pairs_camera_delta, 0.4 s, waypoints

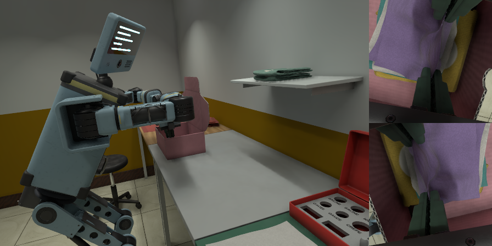R -70 87 1286, 11 91 40, 95 -22 23, 2. L -95 72 1365, 22 97 12, -94 24 -23, 3. Base. Camera 466, -10 -97 -24

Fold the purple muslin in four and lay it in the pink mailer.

R: position x=+1 y=-1 z=+0 rotation rx=+0.2 ry=+0.1 rz=-0.5 grip=-2 | L: position x=+0 y=-1 z=+0 rotation rx=+0.1 ry=+0.1 rz=-0.2 grip=-3 | base forward=+0 left=+0 turn_left=+0.0
